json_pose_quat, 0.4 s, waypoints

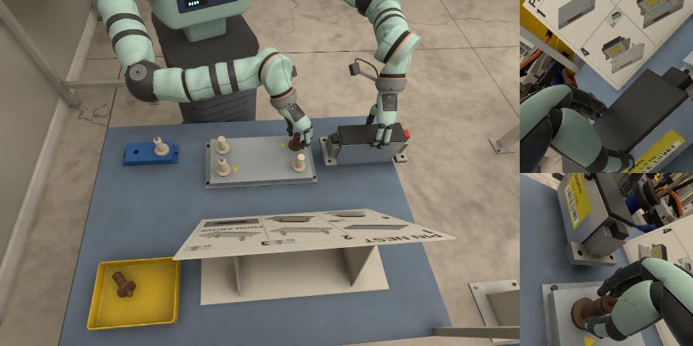R 564 68 60, 0 0 -100, 94 34 0, 29, tips 13 19 105, 18 60 105, 3 60 106. L 659 225 109, 0 0 -100, -94 34 0, 49, tips 13 -8 105, 17 -70 106, 3 -71 106. Base. Camera 926 -226 677, -43 22 -87, 42 91 3
{"right": {"position": [0.564, 0.068, 0.060], "rotation": [0.000, 0.573, 0.820, 0.000], "gripper": 0.029, "thumb": [0.013, 0.019, 0.105], "index": [0.018, 0.060, 0.105], "middle": [0.003, 0.060, 0.106]}, "left": {"position": [0.659, 0.225, 0.109], "rotation": [0.002, 0.573, -0.819, 0.001], "gripper": 0.049, "thumb": [0.013, -0.008, 0.105], "index": [0.017, -0.070, 0.106], "middle": [0.003, -0.071, 0.106]}, "base": [0.000, 0.000, 0.000]}

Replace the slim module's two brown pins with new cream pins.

{"right": {"position": [0.563, 0.068, 0.058], "rotation": [0.001, 0.573, 0.820, 0.000], "gripper": 0.012, "thumb": [0.013, 0.026, 0.104], "index": [0.018, 0.051, 0.105], "middle": [0.003, 0.051, 0.105]}, "left": {"position": [0.658, 0.225, 0.116], "rotation": [0.001, 0.573, -0.819, 0.000], "gripper": 0.035, "thumb": [0.016, -0.049, 0.092], "index": [0.017, -0.043, 0.100], "middle": [0.004, -0.055, 0.102]}}
